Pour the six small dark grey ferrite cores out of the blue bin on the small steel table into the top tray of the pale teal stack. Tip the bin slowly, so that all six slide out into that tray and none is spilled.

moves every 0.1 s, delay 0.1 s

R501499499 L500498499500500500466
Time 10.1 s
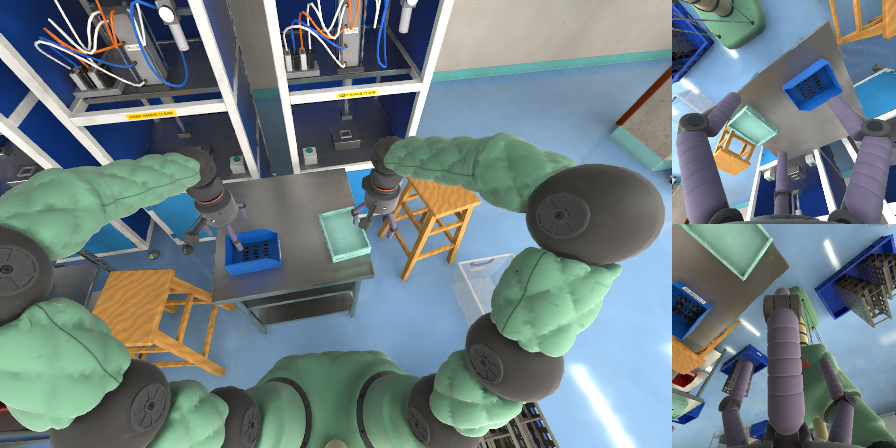C556 R527661362500600500600500505102e562559293 L429660353500600500400500495102e420559275

R504498498500501500500 L499501500500501500500
R511498496500502500500 L498504501501504499500
R518498494500504500500 L495512503502508499500
R524499492500506500500 L492520506504514498500
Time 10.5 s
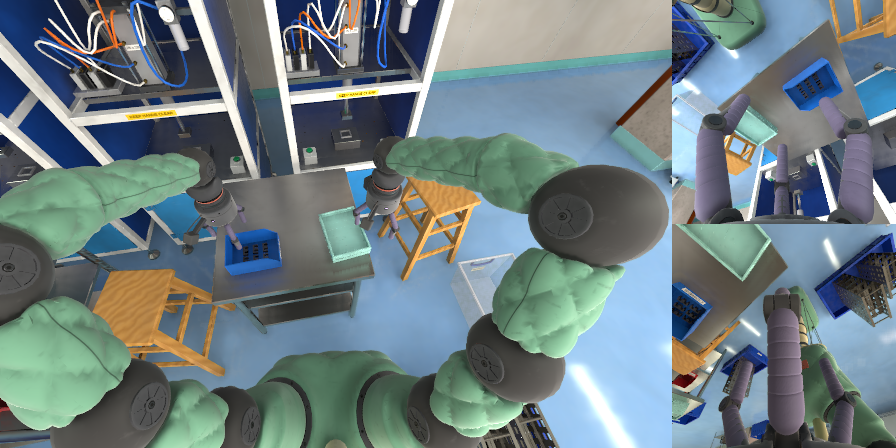C556 R532658359500600500600500501102e564555289 L430658353501600501400501500068e421556276

R528499491500507500500 L489527509505519497500
R531499490500507500500 L487532512505522496500
R533499488500508500500 L486534513506523496500
R535499486500508500500 L486536513506524496500
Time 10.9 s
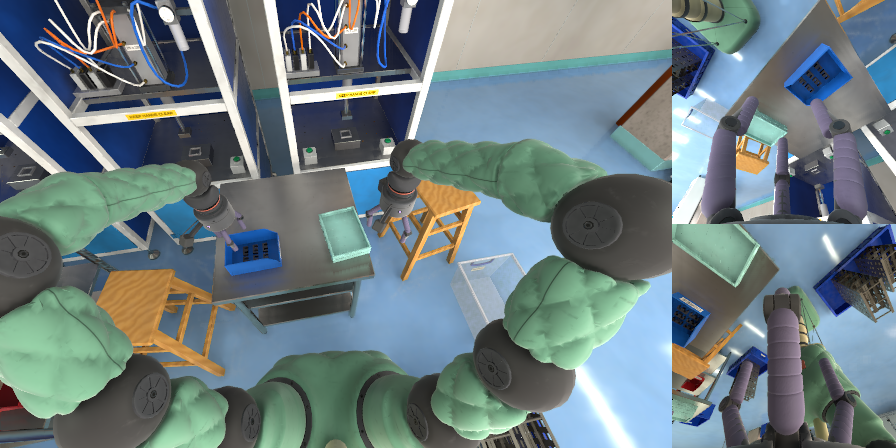C556 R539661359500600500600500495102e567558287 L424672357506600505402505521068e417563281

R536498485500509500500 L486537512506524496500
R537498483500509500500 L486537512506524495500
R537498482500510499500 L486537512506524495500
R536499481500509499500 L486537512507524496500
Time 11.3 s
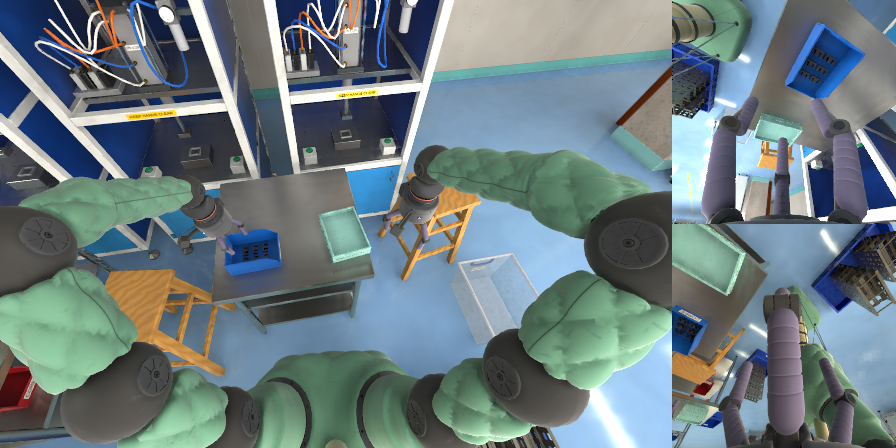C556 R551661354499600500599501485102e572557280 L419685362513599509412508547068e412569289

R536498481500509499500 L487537511507525496500
R535499480500509500500 L488537511507525496500
R533498480500509500500 L489538510506525496500
R531499479500509500500 L490538510506524496500
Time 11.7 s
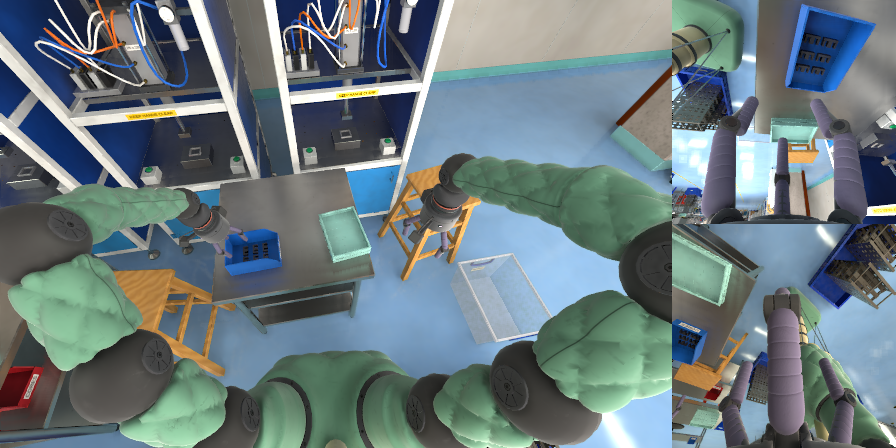C556 R562661347499600500597501474102e575555273 L415698366521597511430508571068e407577296

R529498480500508499500 L491539510506524496500
R527499481500508499500 L492539509507524496500
R524498483500507499500 L493539508507524496500
R520499484499506500500 L494540508507524495500
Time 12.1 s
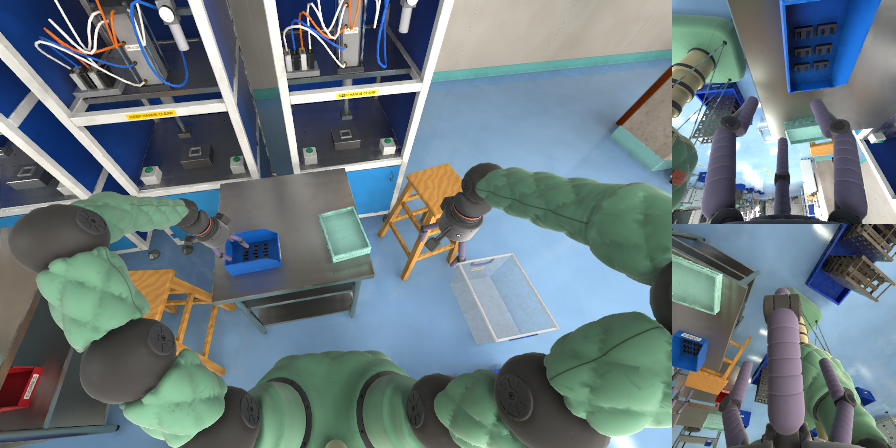C556 R571661342500600500594500466102e576555266 L412711369529595510452505587068e402588304

R515499488 L497539507506524496500
R509499492 L499537505506523496500
R504498497500501500500 L501532504505518497500
R501498498 L502526502503511498500
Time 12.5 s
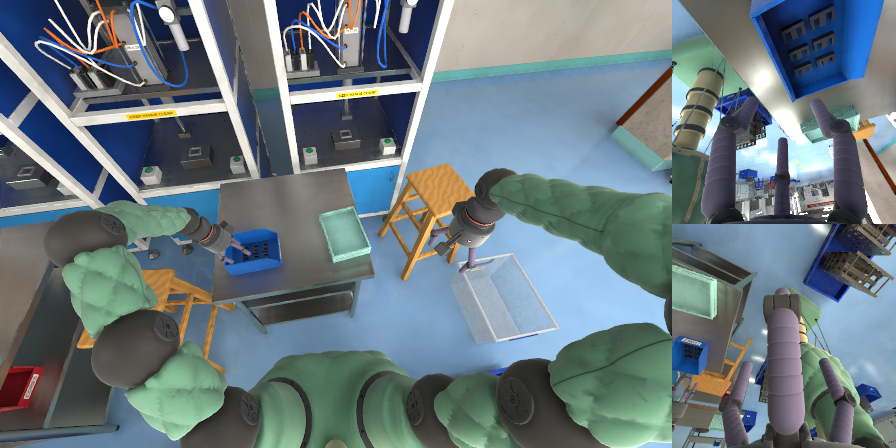C556 R575661339500600499593500463102e577554264 L411724372536593508476501597068e399601310

L502518500
hold
hold
R501499499
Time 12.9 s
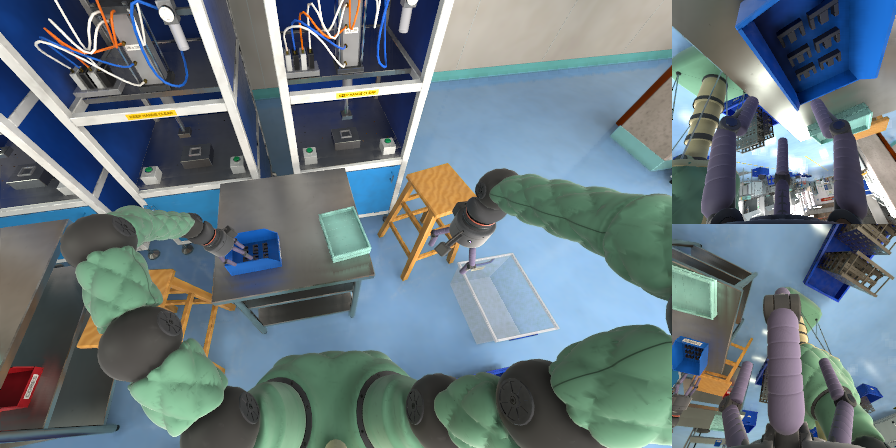C556 R577658335500600500592500461102e578551260 L415725372537593506482500598068e400601312

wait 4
R501498498 L500497499
hold
R501497498 L501497499
hold
